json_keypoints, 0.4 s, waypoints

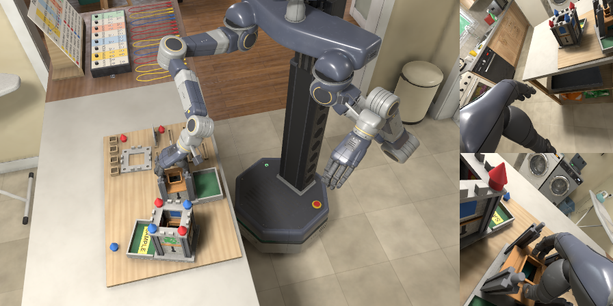R 587 -18 126, -1 -2 -100, 86 -51 0, 54, tips 15 12 124, 24 81 126, 7 81 125, -10 40 65, -22 39 59. L 275 411 279, 0 0 -100, -100 0 0, 96, tips 15 12 123, 21 -106 124, 4 -106 125, -13 -107 122, -28 -104 102. Base. Camera 970 745 1219, -41 -49 -77, -74 67 -3
{"right": {"points": [588.5, -15.6, 246.0, 555.1, 1.1, 126.0, 619.3, -36.6, 126.0], "thumb": [14.8, 11.7, 124.3], "index": [24.2, 81.4, 125.6], "middle": [6.7, 81.0, 125.0], "ring": [-10.3, 40.3, 65.3], "little": [-21.6, 38.8, 59.3]}, "left": {"points": [275.3, 411.5, 399.0, 217.1, 411.3, 279.2, 333.1, 411.3, 278.9], "thumb": [15.0, 12.0, 123.1], "index": [21.1, -105.7, 124.2], "middle": [4.0, -106.2, 125.3], "ring": [-12.5, -106.9, 121.5], "little": [-28.2, -104.4, 102.2]}, "base": [0.0, 0.0, 0.000]}

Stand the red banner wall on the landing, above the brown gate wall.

{"right": {"points": [587.7, -17.3, 314.0, 562.8, -5.6, 194.1, 609.8, -33.2, 194.0], "thumb": [14.8, 22.9, 124.3], "index": [23.6, 70.2, 125.6], "middle": [6.7, 69.9, 125.0], "ring": [-10.3, 40.4, 65.8], "little": [-20.8, 38.8, 58.6]}, "left": {"points": [275.1, 411.6, 399.0, 216.9, 411.5, 279.1, 332.9, 411.5, 278.9]}}
